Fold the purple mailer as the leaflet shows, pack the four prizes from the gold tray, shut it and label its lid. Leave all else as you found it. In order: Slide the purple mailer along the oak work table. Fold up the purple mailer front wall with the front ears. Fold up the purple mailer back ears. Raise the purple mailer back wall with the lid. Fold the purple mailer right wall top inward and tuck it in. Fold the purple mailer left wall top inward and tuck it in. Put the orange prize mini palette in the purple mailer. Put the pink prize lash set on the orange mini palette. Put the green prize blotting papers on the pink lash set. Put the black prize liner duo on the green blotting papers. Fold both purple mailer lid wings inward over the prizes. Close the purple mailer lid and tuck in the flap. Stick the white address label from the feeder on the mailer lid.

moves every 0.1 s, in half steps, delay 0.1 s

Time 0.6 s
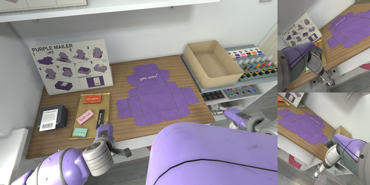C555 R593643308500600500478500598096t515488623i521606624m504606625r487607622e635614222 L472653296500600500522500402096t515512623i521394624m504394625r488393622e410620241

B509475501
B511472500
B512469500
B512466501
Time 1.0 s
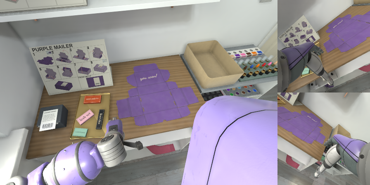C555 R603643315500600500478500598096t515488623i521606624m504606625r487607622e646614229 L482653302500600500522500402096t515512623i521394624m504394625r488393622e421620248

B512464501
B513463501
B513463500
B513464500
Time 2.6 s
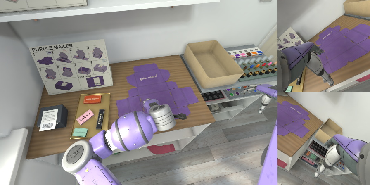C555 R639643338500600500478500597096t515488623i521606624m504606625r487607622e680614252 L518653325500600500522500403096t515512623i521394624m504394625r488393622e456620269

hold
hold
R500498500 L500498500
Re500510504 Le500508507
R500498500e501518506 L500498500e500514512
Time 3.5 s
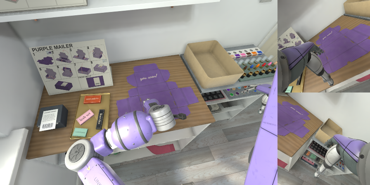C555 R639643338500600500478500597096t515488623i521606624m504606625r487607622e680620254 L518652325500600500523500403096t515512623i521394624m504394625r488393622e456625273

Re502528515 Le502524520
Re502526515 Le504524519
Re502526515 Le504524519
Re502524515 Le504522519
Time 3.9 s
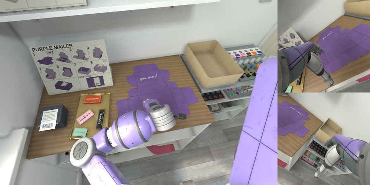C555 R639643338500600500477500597096t515488623i521606624m504606625r487607622e681626257 L518652325500600500523500403096t515512623i521394624m504394625r488393622e456630277

Re501522513 Le504520519
R500500500e500518512 L500500500e505516516
R500502500e502516511 L500502500e503514512
Re501514509 L500502500e502512511
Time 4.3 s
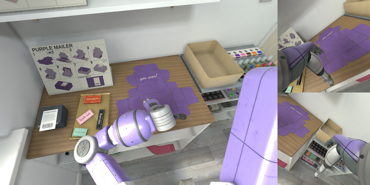C555 R639643338500600500478500597096t515488623i521606624m504606625r487607622e681630260 L518652325500600500522500403096t515512623i521394624m504394625r488393622e457634280

Le502510508
hold
R500502500
hold
hold
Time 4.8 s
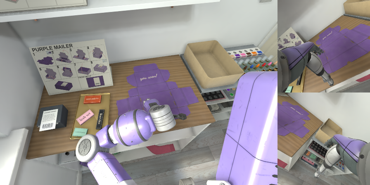C555 R639643338500600500478500597096t515488623i521606624m504606625r487607622e681631261 L518652325500600500522500403096t515512623i521394624m504394625r488393622e457635281

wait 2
Li499500500m500505500r500501500
Li497500500m500529496r500518501
Li496500500m501554477r501548490
Li495500500m502553460r502563461
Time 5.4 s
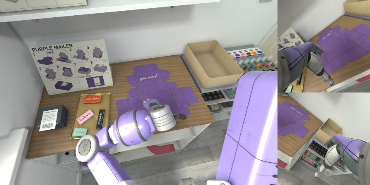C555 R639643338500600500478500597096t515488623i521606624m504606625r487607622e681631261 L518652325500600500522500403096t515512623i520394624m504403625r488398622e457635281

Lm502532455r502545449
hold
Lm500501489r501502480
Lm500501496r500500492
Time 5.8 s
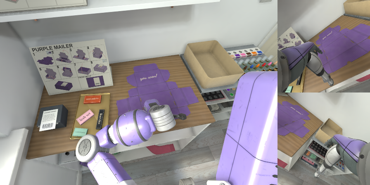C555 R639643338500600500478500597096t515488623i521606624m504606625r487607622e681631261 L518652325500600500522500403072t515512623i515395624m506456578r490460575e457635281

Lr500500495
hold
hold
Rm500497500
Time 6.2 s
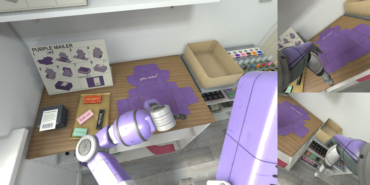C555 R639643338500600500478500597096t515488623i521606624m504606625r487607622e681631261 L518652325500600500522500403071t515512623i515395624m506457574r490460566e457635281

Ri498500500m500480498r500487501
Ri496500500m501453483r500460494
Ri495500500m502444459r502439468
Rm502460454r503449451
Ri498500500m501484467r503475452
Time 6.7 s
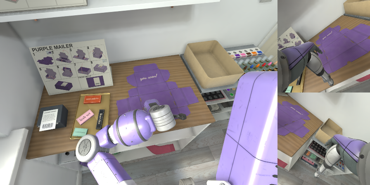C555 R639643338500600500478500597075t515488623i517605624m505551597r488553604e681631261 L518652325500600500522500403071t515512623i515395624m506457574r490460566e457635281

Rm501497486
Rr500500491
Rr500500498
hold
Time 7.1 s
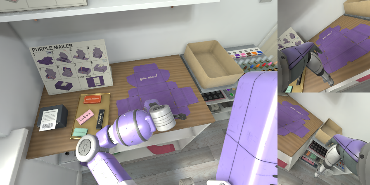C555 R639643338500600500478500597072t515488623i516605624m506544575r490540566e681631261 L518652325500600500522500403071t515512623i515395624m506457574r490460566e457635281

Rr500500499
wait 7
R465512500500492500500t500503501i500497501 L499508514500516500500t500497501i500509502e480486486
R432522498501486502500t500509501i500492501 L497516530500532500500t500491502i500510502e469480474
R415526496503484501500t500511501i500489501 L493518536500538500500t500489501i500509501
R417526497503484501500t500512501i500488500 L497518534500538500500t500488500i500505500
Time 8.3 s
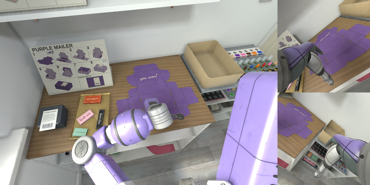C555 R632646338500600500472500596067t515491624i516602625m506544575r490540566e681630262 L517654328500600500511500401065t515509624i515402625m506457574r490460566e454633279

R419528496501482502500t500510497i499487491 L498518536502538499500t500497500i500504500
R419528496502482503500t500511491i500487485 L498518536502538499500t500496500i500504500e493520483
R419526496502484503500t500512484i500489484 L497518534502536499500t500492501i500509501r500500499
R419526496502484503500t500509485i500497492 L497518534500536500500t500499500i500501500r501500500
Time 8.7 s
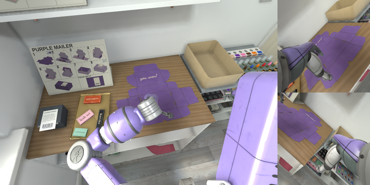C555 R611652337499600502459498591039t515509619i515581614m506544575r490540566e680619271 L517659337500600500479500402051t515499625i515409625m506457574r490460566e451636274

R419526496501482502500t500504491i500498496 L495518535500538500500t500496500i500506500
R417528497501482502500t500501499i500499500m500500499 L498520536502538499500t500502499i500497499r500500501
R417526497504484502500t500505500i501494498m500500497r500500498 L497518534502538499500
R419526496504484502500t500502500i500498500m500500499r499500500e457446569 L497518534500538500500
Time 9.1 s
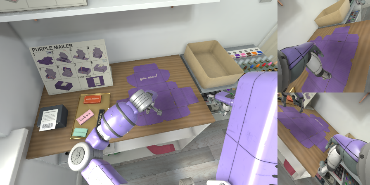C555 R596657337498600502449497586031t516515608i516578608m506544575r490540566e677607280 L516662343500600500456500410044t515495625i515414626m506457574r491460566e452637274

R420526498502484503500t501507497i501495498m500500498r500500498 L497518534500536500500i500498500
R418528499502482503500t500498499i499503500m500500502r500500501 L497518534500538500500
R418526499501482502500 L497518534502538499500
R417526497501484502500t500496500 L497518534502538499500
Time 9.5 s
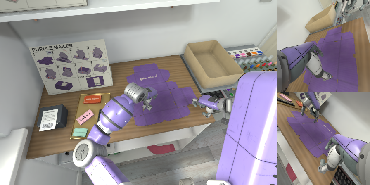C555 R578663336497600504439495579024t516520607i516574607m506544573r490540565e665596296 L515666351500600500432500427048t515497624i515409625m506457574r490460566e455638278

R420526498504484502500i500501500 L497518534500538500500
R420526498504484502500 L498518536501538502500
R420526498502484503500 L498516536501536502500
R419526496502482503500e431520549 L497518534500538500500
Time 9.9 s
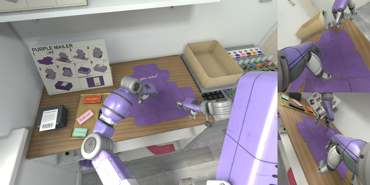C555 R560669335495600504429494570029t516516607i516577608m506544575r490540566e649593311 L515670359500600500414500449048t515497624i515409625m506457574r490460566e462638284

R420526498504484502500e431524545 L497518534500538500500
R426524499503486501500e442536539 L498516532501534502500
R452514498501490502500e469532523 L498510520501522502500
R486504499
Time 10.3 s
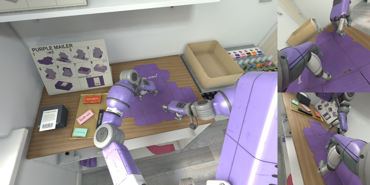C555 R541676334494600505421492560029t516516607i516577607m506544575r490540566e633600321 L514674366500600499403500476048t515497624i515409625m506457574r490460566e474635294

L500500500
hold
R500502500 L500504500
R502512499 L499522498
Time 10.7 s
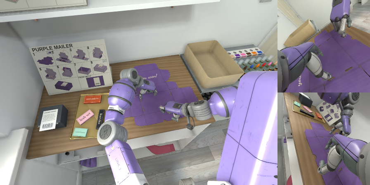C555 R541676334493600505420491560029t516516607i516577607m506544575r490540566e633600322 L514674367500600500403500477048t515497624i515409625m506457574r490460566e474635294

R501524497 L500540496
R501528497 L501544497
R501524497 L501534497
L501518497
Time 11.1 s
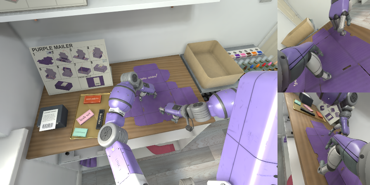C555 R541680334493600505420491560029t516516607i516577607m506544575r490540566e633604322 L514682366500600500403500477048t515497624i515409625m506457574r490460566e474639293

R502504499 L499510498
hold
Lt500501500
R498502501 L500512500
R498508501 L500518500
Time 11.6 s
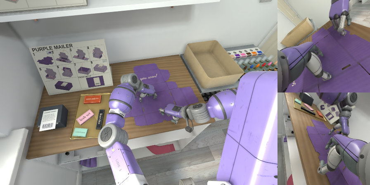C555 R541681333493600505420491560029t516516607i516577607m506544575r490540566e633605322 L514682366500600500403500477048t515497624i515410625m506457574r490460566e474639293

R501516502 L499524498t500501501
R501520502 L499526498
R502520503 L497526499
R500516504
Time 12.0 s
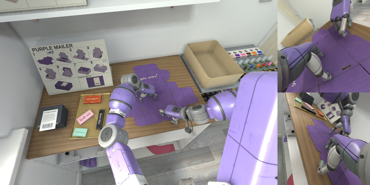C555 R541684333493600505420491560029t516516607i516577607m506544575r490540566e632606323 L515682366500600501403500477049t515498625i515411625m506457574r490460566e475639293

R500514504 Li500497501
R498508504 Lt499498500i500502501r500500499
R499504505 Lt499493500i500507500m500500498r500500498
R498502508 Lt500487500i501513500m500500497r500500497
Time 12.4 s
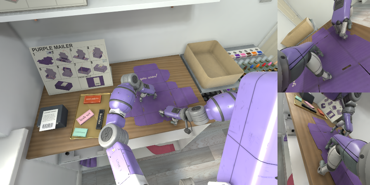C555 R541687334493600505420491560029t516516607i516577607m506544575r490540566e632608323 L515682366500600501403501477048t516497625i515411626m506457574r490460566e475639293

R497502511 Lt500479500i501521499m500500497r500500497
R496500514 Lt500482500i501517500m500500497r500500497
R497500518 Lt500487500i501511500m500500497r500500497
R496502514 Lt500495500i501502500m500500497r500500497
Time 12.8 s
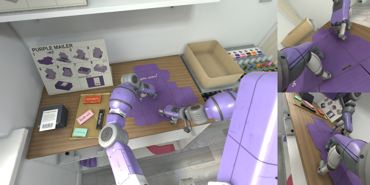C555 R541686335493600505420491560030t517516607i516577607m506544575r490540566e631608323 L515682366500600501403500477039t515492625i515418626m506457570r490460562e475639293

Lt500499500i500499500m500500497r500500497
Rt498502499 Lt500501500i500497500m500500497r500499497
Rt497502499 Lt500503500i500496500m500499498r500499499
Lt500504500i500495500m500499501r500499501
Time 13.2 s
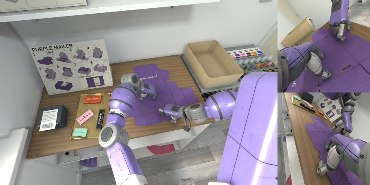C555 R541686336493600505420491560031t518515607i516577607m506544575r490540566e631608323 L515682366500600501403500477038t515491625i515418625m506457566r490459558e475639293

R499500505 Lt500505500i500494500m500500503r500500503
Rt496503499 Lm500500504r500501503
R497496506 Lt500506500r500501503
R499494505503500501500 Li500493500m500500502
R499492505511500503500 Lm500500502r500500502
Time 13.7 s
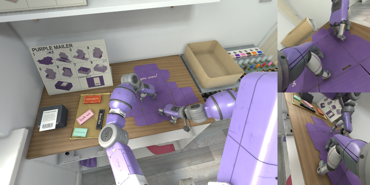C555 R541686336493600505421491560031t517515608i516577607m506544575r490540566e632607323 L515682366500600501403500477039t515491625i515417625m506456570r490459562e475639293

R500490507518500503500t496503498
R498486508521498504500 Lm500500502r500500502
R498484508522498506500
R496482509522500506500t497504498
